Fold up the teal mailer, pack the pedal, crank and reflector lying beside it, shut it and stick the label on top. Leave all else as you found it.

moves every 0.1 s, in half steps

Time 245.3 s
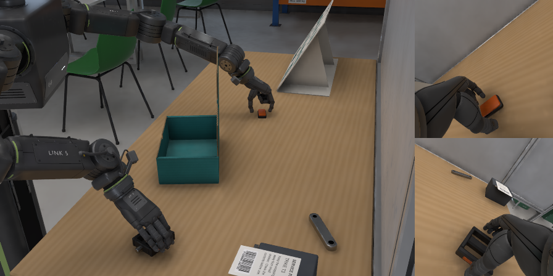C529 R463661437510599513577500437078t513494604i518585606m503585605r489585602l477584588e390583401 L538662590499600500400499499031t513490605i513431605m506463562r492466556l482467550e448597618

hold
hold
hold
hold
Rt500505500i500496500m500495500r500495500l500496502 Lt500494500i500505500
hold
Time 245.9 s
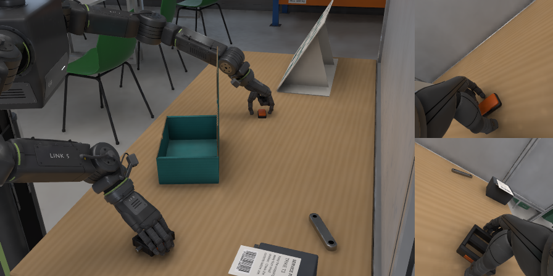C529 R463663437510599513577500436075t513495605i517583606m503583605r489584602l477583588e390584401 L538664590500600500400500499030t513489605i513432605m506463562r492466556l482467550e448598618

Rt500504500i500496500m500495500r500495500l500496502 Li500505500
Rt500504500i500496500m500495500r500495500l500496502 Lt500496500i500505500
Rt500504500m500495500r500495500l500496502 Lt500496500i500504500
Rt500504500i500497500m500495500r500495500l500496502 Lt500496500i500505500
Rt500504500i500497500m500495500r500495500l500495501 Lt500496500i500504500
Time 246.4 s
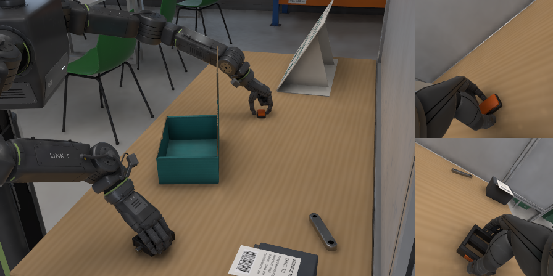C529 R463663437510599513577500436062t513502605i517577606m503576605r489576602l477577591e390584401 L538664590500600500400500499019t513483605i513439605m506463562r492466556l482467550e448598618

Rt500504500i500497500m500495500r500495500l500495500 Lt500496500i500504500
Rt500499500i500497500m500500499r500495500l500495500 Lt500495500i500504500
Ri500497500m500501500r500500501l500495500 Lt500496499
Rt499500500i500497500r500501500l500495500 Lt500488497i501512497m500500498r500500498l500500498
Rt499500500i500496500l501500500 Lt502480493i503520493m500500497
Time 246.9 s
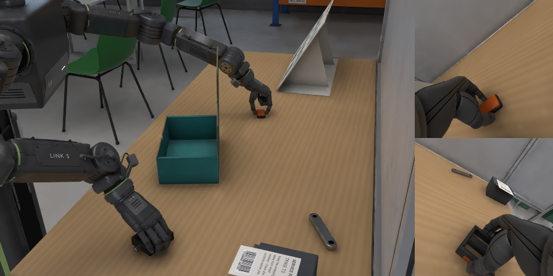C529 R463663437510599513577500436060t513501605i517573606m503574605r489572603l476569592e390584401 L538664590500600500400500499014t513479605i513442606m506463562r492466555l482467550e448598618

Rl500501500 Lt502479493i503522492r500500497l501500498
Rt499505501i500499500m500499500 Lt502478493i503523492m500500497l501499498
Rt500515500i500496500m500496500r500498500 Li503522492r500500498
Rt501523498i500491499m500494499r500497500 Lm500500497r500500498l500500498
Rt501524498i500488499m500494499r500497500l500499500 Lr500500498l500500498
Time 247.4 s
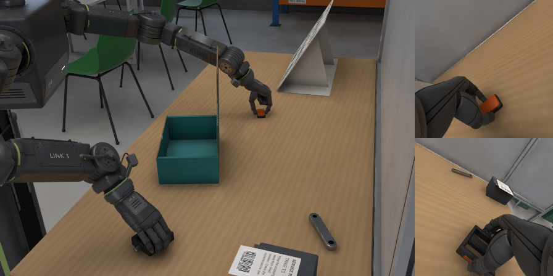C529 R463663437510599513577500436056t513504605i517573605m503572605r489572602l476570592e390584401 L538664590500600500400500499012t513478604i512444605m506463557r492466552l482466547e448598618

Rt501523498i500485499m500493499r500497500l501497500
Lm500500498r500500498l500500498
Rr500497500l500497500
Rr500497500l500497500
Lm500500498r500499498l500499499
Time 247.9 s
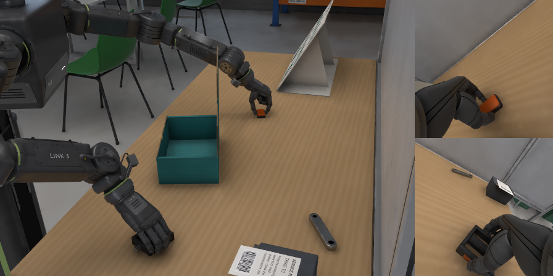C529 R463663437510599513577500437055t514504605i517572605m503571605r489571602l476569591e390584401 L538664590500600500400500499012t513478604i512444605m506463555r492466549l482467544e448598618

Rt499524497
R499480502 L497484501
R499450502 L497456501
R502416511500498500500 L489424500501504498500e493460530
R506390530500492500500 L473398499499510496500e483446551
